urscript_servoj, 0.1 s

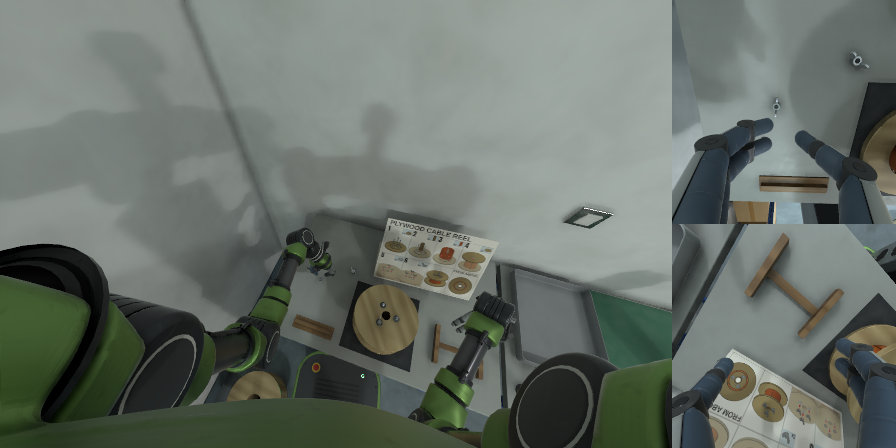R joints 31 -17 113 -18 -60 -152, 352 -421 188, 0 0 -100, -56 83 0, 112, tips 0 -65 145, 12 64 147, -12 64 147. L joints -4 5 78 39 -91 78, 468 127 107, -1 1 -100, -23 -97 0, 24, tips 0 21 145, 12 -20 147, -12 -20 146. Torso joints 842. Base. Camera 103 11 1033, 55 9 -83, 15 -99 0
servoj([0.5497, -0.2941, 1.9768, -0.3102, -1.0547, -2.6480]) # right
rq_move(29) # right
set_thumb([0.000, -0.065, 0.145]) # right
set_index([0.012, 0.064, 0.147]) # right
set_middle([-0.012, 0.064, 0.147]) # right
servoj([-0.0635, 0.0856, 1.3605, 0.6812, -1.5867, 1.3630]) # left
rq_move(207) # left
set_thumb([0.000, 0.021, 0.145]) # left
set_index([0.012, -0.020, 0.147]) # left
set_middle([-0.012, -0.020, 0.146]) # left
set_torso([0.842])
set_base([0.000, 0.000, 0.0000])

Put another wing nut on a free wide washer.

servoj([0.5510, -0.2951, 1.9777, -0.3097, -1.0541, -2.6492]) # right
rq_move(28) # right
set_thumb([0.000, -0.065, 0.146]) # right
servoj([-0.0315, 0.1495, 1.1282, 0.6806, -1.4751, 1.2200]) # left
set_index([0.012, -0.019, 0.147]) # left
set_base([0.000, 0.000, 0.0001])
